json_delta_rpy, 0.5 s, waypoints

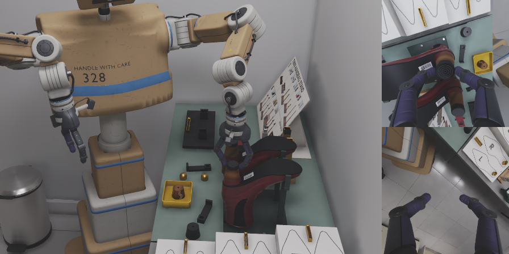R 386 -168 341, 7 13 -99, 96 26 10, 57, tips 0 -37 146, 0 36 147. L 457 279 251, 0 -1 -100, -59 -81 0, 33, tips 0 25 146, 0 -25 146. Base. Camera 1560 -250 1106, -81 29 -51, 33 94 1

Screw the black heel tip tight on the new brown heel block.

{"right": {"thumb": {"thumb_x": 0.0, "thumb_y": 0.0, "thumb_z": 0.1}, "index": {"index_x": 0.0, "index_y": -0.3, "index_z": 0.0}}, "left": {"position": {"x": 0.5, "y": 0.1, "z": -0.4}, "rotation": {"roll": 0.1, "pitch": 0.1, "yaw": 36.3}, "grip": 0.34, "thumb": {"thumb_x": 0.0, "thumb_y": 4.0, "thumb_z": 0.0}, "index": {"index_x": 0.0, "index_y": -5.0, "index_z": 0.0}}, "base": {"forward": 0.1, "left": 0.1, "turn_left": 0.0}}
